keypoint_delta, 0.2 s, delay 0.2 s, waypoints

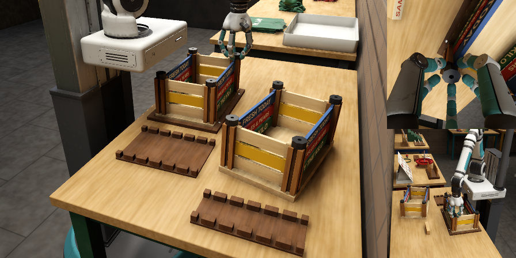R 156 395 1209, 0 100 -1, -70 1 72, 42, tips 0 -29 146, 28 -9 147, 17 23 147, -17 24 146, -28 -9 146. Base. Camera 558, 0 51 86, 100 0 0

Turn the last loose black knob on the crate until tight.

R500500500510500524490500475t500504500i495501500m497496500r502497500l504502500 B500500500
